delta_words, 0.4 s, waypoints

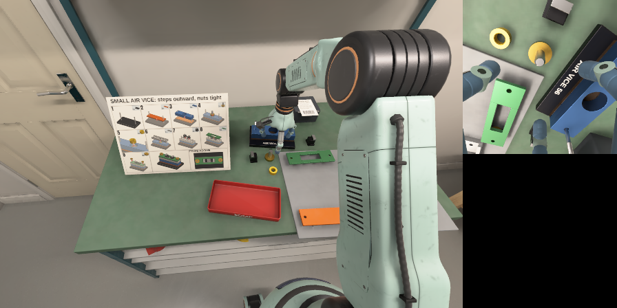R 174 591 531, 1 100 -1, 7 1 100, 92, tips 0 -55 146, 46 27 147, -47 27 147. Base. Head -5 52. Camera 700, 0 79 62, 100 0 0

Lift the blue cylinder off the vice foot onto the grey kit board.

R right 10 up 26 away 121 tipaway 0 open 4t500498500i502501500m498502500 B500500500
